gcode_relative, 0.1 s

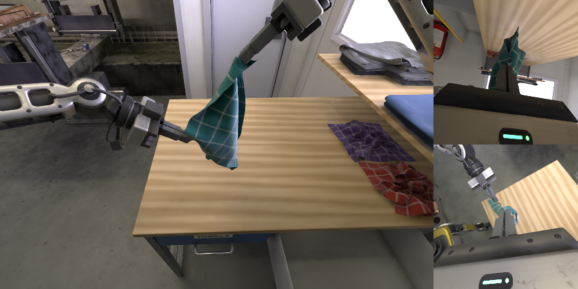R 477 -57 1233, 17 63 -76, 97 -26 0, 2. L 451 78 1047, 8 -81 -58, 100 10 1, 2. Base. Head 0 46. Camera 121 0 1357, 70 0 -72, 0 -100 0

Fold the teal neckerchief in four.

T1 G91 G1 X-5.3 Y3.6 Z-4.8 A-1.2 B-0.1 C-0.4 S0.0
T2 G91 G1 X-4.4 Y11.5 Z5.4 A3.0 B0.5 C-0.1 S2.6
